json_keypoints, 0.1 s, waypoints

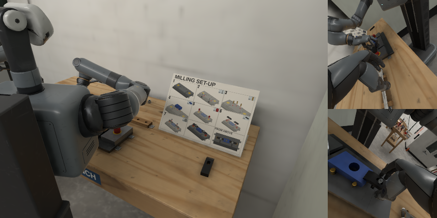R 453 98 86, 1 0 -100, -92 39 -1, 47, tips 17 15 124, 26 78 125, 6 78 125, -13 40 66. L 501 360 139, 1 0 -100, 26 97 0, 47, tips 17 -15 124, 26 -78 125, 6 -78 125, -13 -40 66. Base. Camera -446 -421 637, 87 9 -49, 11 -99 2
{"right": {"points": [452.6, 98.5, 205.6, 484.3, 85.5, 85.8, 422.4, 111.4, 85.4], "thumb": [16.9, 14.7, 123.9], "index": [26.4, 78.3, 125.0], "middle": [5.6, 78.2, 124.6], "ring": [-13.1, 40.4, 65.8]}, "left": {"points": [500.1, 359.9, 259.5, 509.9, 391.8, 139.5, 492.4, 327.4, 139.5], "thumb": [17.1, -15.1, 123.7], "index": [26.4, -78.4, 124.6], "middle": [5.6, -78.3, 125.0], "ring": [-13.1, -39.8, 66.2]}, "base": [0.0, 0.0, 0.000]}

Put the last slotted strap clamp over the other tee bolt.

{"right": {"points": [452.6, 98.5, 205.7, 484.4, 85.4, 85.9, 422.3, 111.4, 85.5], "thumb": [16.9, 14.4, 123.9], "index": [26.7, 78.4, 125.0], "middle": [5.6, 78.2, 124.5], "ring": [-13.3, 40.5, 65.2]}, "left": {"points": [500.4, 359.1, 259.7, 510.5, 391.0, 139.7, 492.5, 326.8, 139.6], "thumb": [17.1, -14.8, 123.7], "index": [26.5, -78.1, 124.6], "ring": [-13.2, -39.9, 65.9]}, "base": [0.2, 0.0, 0.001]}
